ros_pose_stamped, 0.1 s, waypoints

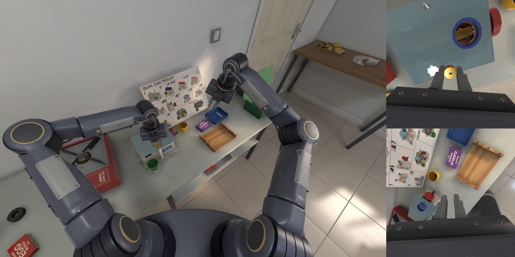R 582 -89 1094, 17 24 -95, -35 -89 -29, 13. L 467 177 941, 0 0 -100, 22 -98 0, 25. Base. Camera 52 0 1558, 64 0 -77, 0 -100 0
right_pose: {position: {x: 0.5818, y: -0.0891, z: 1.0936}, orientation: {x: -0.970, y: 0.191, z: -0.063, w: 0.139}}
right_gripper: {position: 0.0135}
left_pose: {position: {x: 0.4672, y: 0.1769, z: 0.9414}, orientation: {x: 0.994, y: 0.109, z: 0.000, w: 0.002}}
left_gripper: {position: 0.0250}
base: {forward: 0.0000, left: 0.0000, turn_left: 0.000}

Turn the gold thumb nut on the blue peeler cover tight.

right_pose: {position: {x: 0.5817, y: -0.0888, z: 1.0933}, orientation: {x: -0.970, y: 0.191, z: -0.063, w: 0.138}}
left_pose: {position: {x: 0.4669, y: 0.1782, z: 0.9413}, orientation: {x: 1.000, y: -0.020, z: -0.001, w: 0.002}}
left_gripper: {position: 0.0000}
base: {forward: 0.0000, left: 0.0001, turn_left: 0.001}
